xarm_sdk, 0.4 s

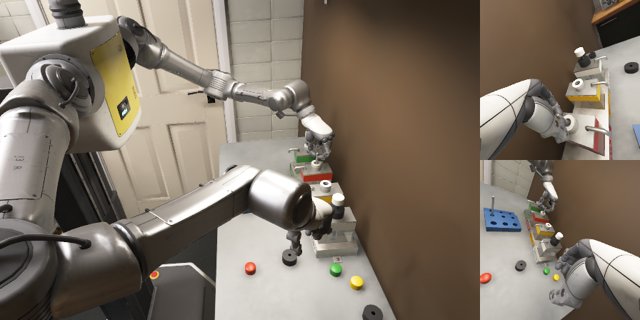R 550 -344 1099, 0 0 -100, 71 71 1, 42, tips 14 21 134, 26 79 135, 7 80 136, -11 43 71. L 687 75 1017, 4 -5 -100, -65 76 -7, 0, tips 18 -39 121, 19 -60 123, 7 -49 68, -11 -46 60. Base. Camera 431 -769 1615, -1 82 -57, 100 -3 -7
right.set_servo_cartesian([550.2, -343.5, 1099.0, 179.7, 0.0, 134.9])
right.set_gripper_position(345)
right.move_thumb(13.8, 21.3, 133.9)
right.move_index(25.7, 79.2, 135.4)
right.move_middle(6.7, 80.0, 135.6)
right.move_ring(-10.5, 43.2, 71.1)
left.set_servo_cartesian([687.3, 74.7, 1017.0, -176.2, -0.4, -139.5])
left.set_gripper_position(0)
left.move_thumb(17.8, -38.9, 121.4)
left.move_index(19.1, -59.8, 123.3)
left.move_middle(7.4, -48.5, 68.1)
left.move_ring(-10.7, -46.4, 59.9)
base.move(0.0, 0.0, 0.0)

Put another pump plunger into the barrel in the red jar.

right.set_servo_cartesian([550.1, -343.5, 1099.1, 179.7, 0.1, 134.9])
right.set_gripper_position(346)
right.move_thumb(13.3, 21.5, 133.9)
right.move_index(25.7, 79.3, 135.4)
right.move_middle(6.7, 80.2, 135.2)
right.move_ring(-10.6, 43.7, 70.6)
left.set_servo_cartesian([687.3, 74.8, 1015.6, -176.0, -0.4, -139.5])
left.set_gripper_position(48)
left.move_thumb(16.7, -34.1, 121.4)
left.move_index(18.0, -65.7, 123.3)
left.move_middle(7.4, -48.6, 68.1)
left.move_ring(-10.6, -46.2, 60.1)
base.move(0.0, -0.1, 0.0)
